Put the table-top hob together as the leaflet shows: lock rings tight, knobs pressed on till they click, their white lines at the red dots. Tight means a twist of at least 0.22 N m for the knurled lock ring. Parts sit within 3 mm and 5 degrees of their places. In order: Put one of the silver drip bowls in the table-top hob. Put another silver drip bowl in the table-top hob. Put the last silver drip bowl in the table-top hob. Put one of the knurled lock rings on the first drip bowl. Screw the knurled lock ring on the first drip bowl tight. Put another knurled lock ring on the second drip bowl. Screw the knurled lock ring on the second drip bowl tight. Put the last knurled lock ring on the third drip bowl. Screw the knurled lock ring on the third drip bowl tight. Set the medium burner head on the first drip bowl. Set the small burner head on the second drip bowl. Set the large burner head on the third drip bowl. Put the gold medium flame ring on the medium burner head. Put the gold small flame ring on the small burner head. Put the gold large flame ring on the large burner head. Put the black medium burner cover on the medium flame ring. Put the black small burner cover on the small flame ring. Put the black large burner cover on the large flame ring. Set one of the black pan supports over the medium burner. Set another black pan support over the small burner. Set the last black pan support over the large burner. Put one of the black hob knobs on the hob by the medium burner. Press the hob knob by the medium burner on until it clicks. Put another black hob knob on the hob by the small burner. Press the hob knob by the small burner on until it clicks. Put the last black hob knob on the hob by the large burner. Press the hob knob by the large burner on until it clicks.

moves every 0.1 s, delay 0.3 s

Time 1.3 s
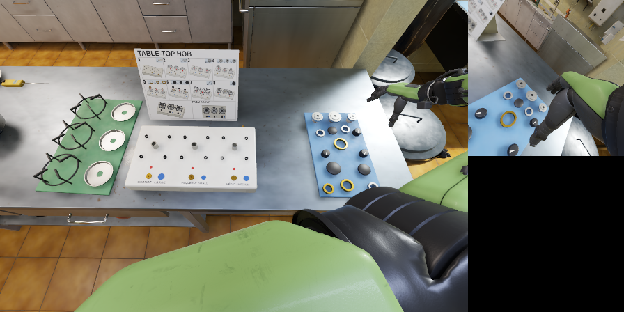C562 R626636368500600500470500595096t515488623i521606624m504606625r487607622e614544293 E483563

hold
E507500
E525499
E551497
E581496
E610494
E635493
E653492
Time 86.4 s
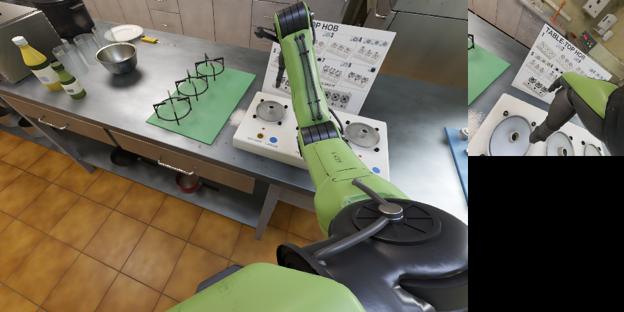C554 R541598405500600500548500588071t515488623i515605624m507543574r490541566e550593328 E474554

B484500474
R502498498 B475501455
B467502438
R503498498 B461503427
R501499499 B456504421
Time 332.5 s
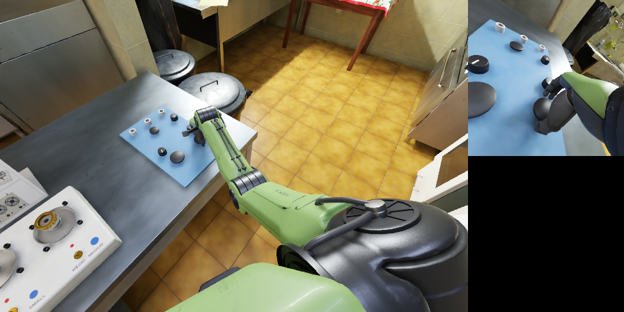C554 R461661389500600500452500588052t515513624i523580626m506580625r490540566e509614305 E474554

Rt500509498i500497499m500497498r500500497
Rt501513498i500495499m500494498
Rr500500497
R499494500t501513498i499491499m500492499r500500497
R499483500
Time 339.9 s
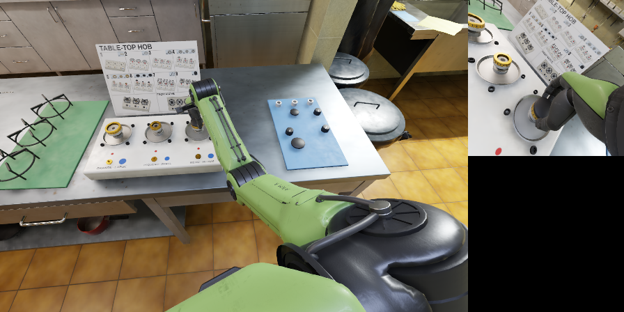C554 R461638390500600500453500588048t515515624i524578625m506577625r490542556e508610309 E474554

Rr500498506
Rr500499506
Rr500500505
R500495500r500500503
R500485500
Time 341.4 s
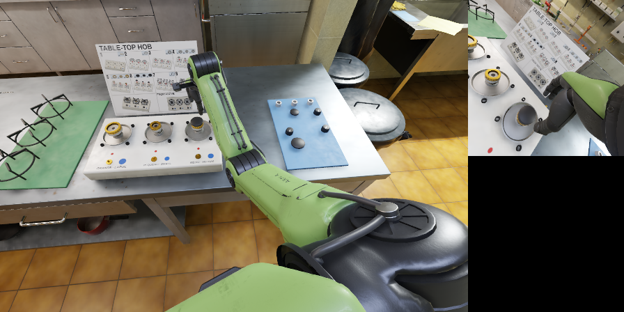C554 R464619392500600500456500590063t515508624i524586625m506585625r490540566e507605314 E474554

B506500488
B513500475
R501501501 B521499462
B528499450
R501502502 B533498441
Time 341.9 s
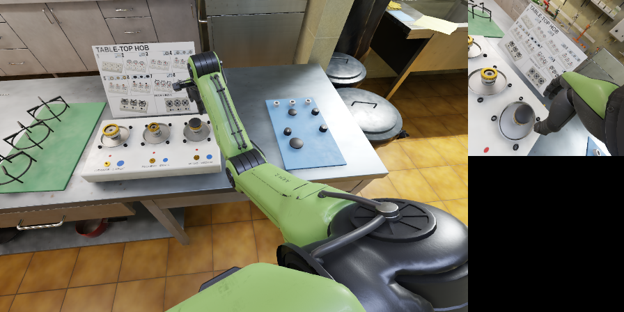C554 R464619392500600500456500590063t515508624i524586625m506585625r490540566e507605315 E474554

B537498434
R501500500 B540497428
B541497424
R501500501 B542497422
B542497425
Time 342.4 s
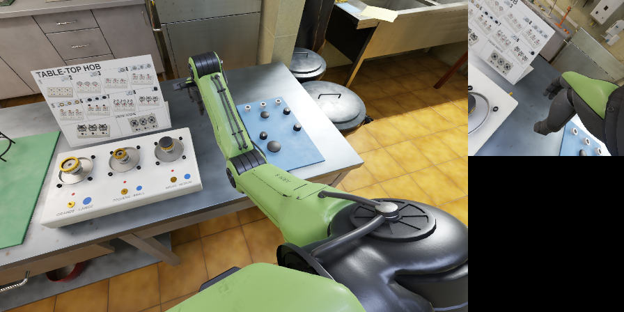C554 R465619392500600500457500590063t515508624i524586625m506585625r490540566e508605314 E474554

B540497429
R501500500500500500500 B536498434
R501499499 B532498443
B526498452
R500499499 B520499464
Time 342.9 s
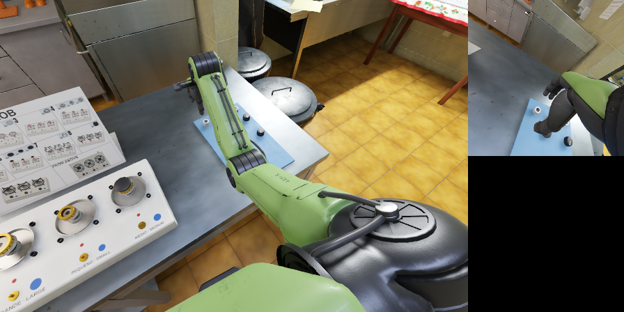C554 R465620392500600500457500590063t515508624i524586625m506585625r490540566e508605314 E474554

B513499478
R499499498 B506499490
R498499498
hold
hold
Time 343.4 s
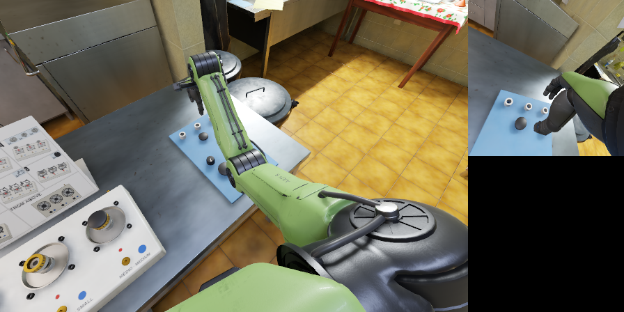C554 R464620392500600500457500590063t515508624i524586625m506585625r490540566e507605314 E474554

hold
hold
hold
hold
R500511499500500500500t500503500i500497500m500497500 B500500500
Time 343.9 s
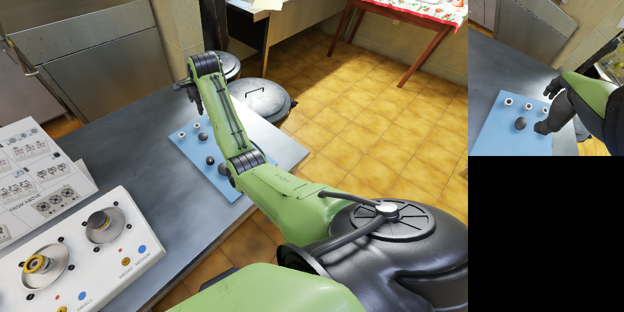C554 R464619392500600500456500590063t515508624i524586625m506585625r490540566e507605314 E474554

R500525500t500504500i500498500m500498500
R499538501t500503500i500497500m500498500
R499545501t500505500i500498500m500498500r500500499
R499549500t500501500i500499500m500499500r500499500
R499548500t500499500r500499500
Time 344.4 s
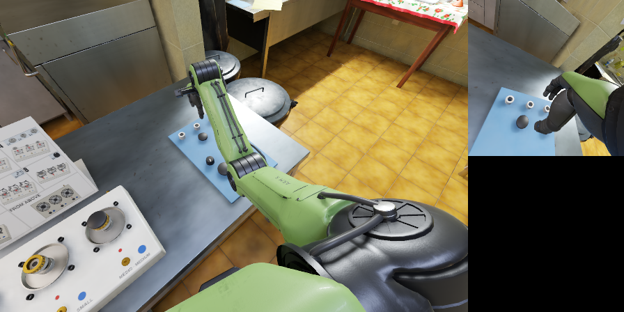C554 R464629392500600500456500590058t515511624i524583625m506583625r490540566e508608312 E474554

R499541500r500500501
R500532500t500499500
R500518500
hold
hold
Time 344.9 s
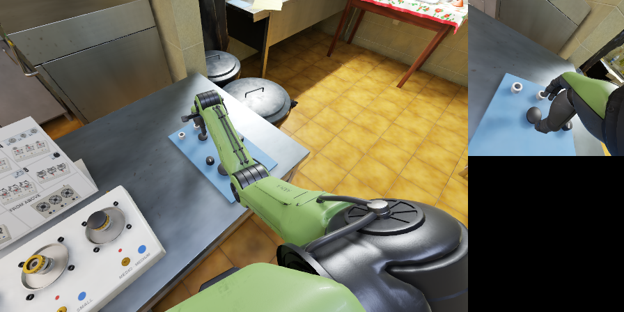C554 R464651392500600500456500590056t515511624i524582625m506582625r490540566e510613307 E474554

hold
R500500500
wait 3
R500508500500499499500
R500517499
R499520499
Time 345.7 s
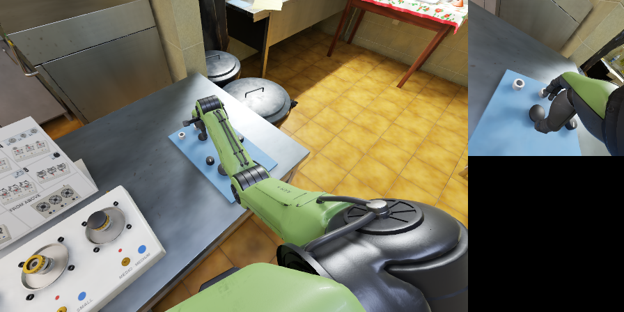C554 R464653392500600500456500590056t515511624i524582625m506582625r490540567e510613307 E474554

R499518500
R500510500
hold
hold
Rm500502500
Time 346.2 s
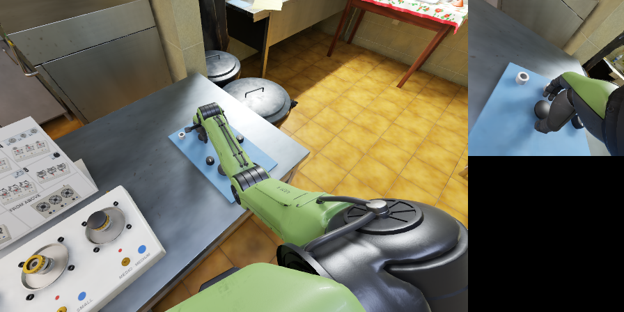C554 R464661392500600500455500590056t515511624i524582625m506581625r490540567e510613307 E474554

Rt500504500i500496500m500497500
Rt500512500i500488500m500488500
Rt500512500i500488500
R499500500t500511500i500489500m500489500
Rt500499500i500499500m501500500
Rt500505499i500498499m500498499r500500498
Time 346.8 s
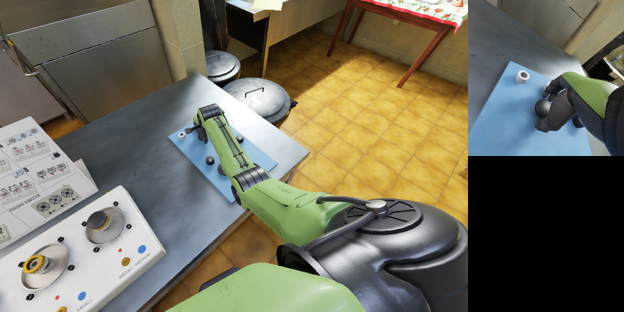C554 R464661392500600500455500590041t515518625i524575625m506574625r490540567e511613307 E474554

Rt501512498i499496499m500496498r500500497
Rt501515497i499494499m500494498r500500497
R500498500i499494499m500494498r500500497
R500489500t501515497i499491498m500492498r500500497
R500478500m500491498r500500497
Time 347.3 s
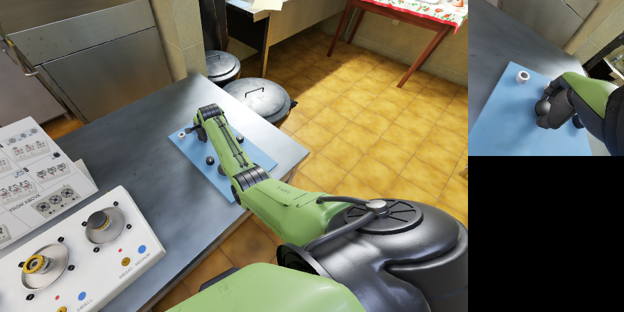C554 R464661392500600500455500589036t515520625i524572625m506571625r490540564e511613307 E474554

R500466500r500500497
R500458500r500501497
R499454500
R499454500500500500500r500501498
R499454500
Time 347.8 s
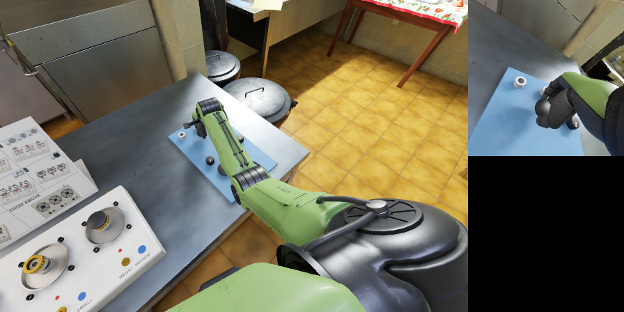C554 R464651392500600500455500590035t515521625i524571625m506571626r490540560e510612308 E474554

R500455500r500501498
R500459499
R500465499
R500480499
R500493500
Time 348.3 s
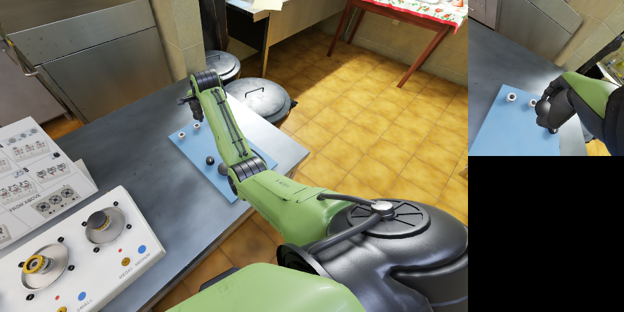C554 R464627392500600500455500590035t515521625i524571625m506571626r490542557e508607313 E474554

hold
hold
B499500501
B495500507
B486500518
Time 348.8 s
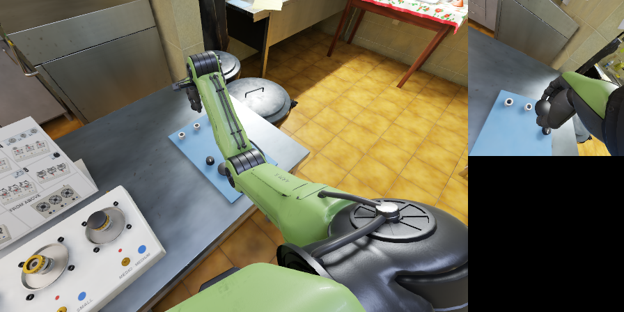C554 R464619392500600500455500590035t515521625i524571625m506571626r490542556e507605314 E474554

R499499498 B475499532
B465499545
R499497496 B457498554
B450497563
R500499499 B445497571
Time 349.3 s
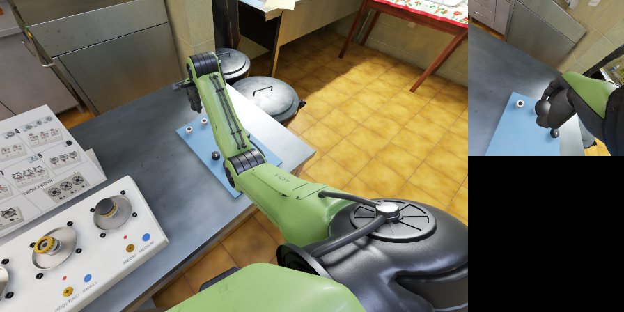C554 R463620392500600500455500589035t515521625i524571625m506571626r490542556e507604313 E474554

B442496574
B441496577
B442496575
B445496571
R500500501500500500500 B449497566
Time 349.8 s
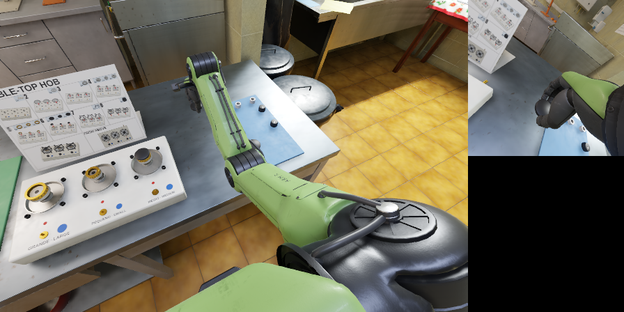C554 R463619392500600500455500589035t515521625i524571625m506571626r490542556e507604314 E474554

B456497556
R500500501 B464498545
R500501501 B473499534
B484499520
R501501502 B495499510
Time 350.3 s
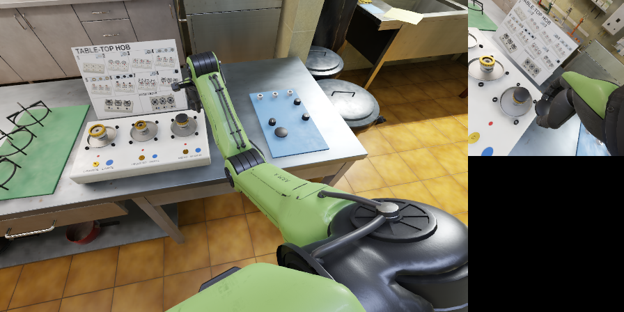C554 R463619392500600500455500589035t515521625i524571625m506571626r490542556e506604315 E474554

B508500514
B523500531
R496502502 B535501551
B542502562
B543502564
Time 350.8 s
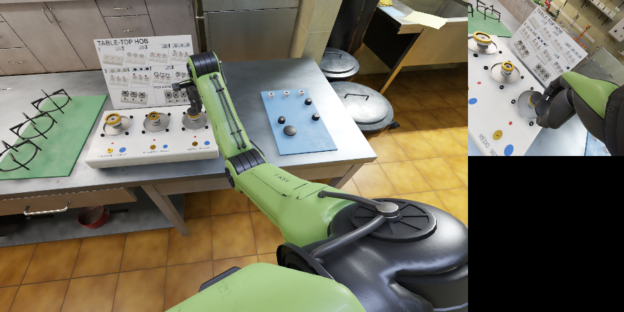C554 R463619392500600500455499589035t515521625i524571625m506571626r490542556e505605315 E474554

B538502555
B527501540
B513500520
R503497497
R504497497
